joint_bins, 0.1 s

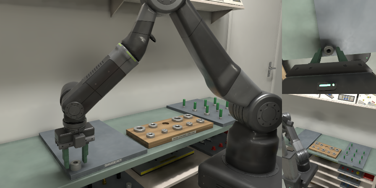R joints -58 50 82 -10 45 71, 428 422 44, 14 -1 -99, -9 -100 0, 48. Torso joints 501. Base. Camera -213 694 420, 74 -64 -23, -65 -76 0

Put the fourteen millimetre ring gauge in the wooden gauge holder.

128 128 128 128 128 128 46 128 128 128 128
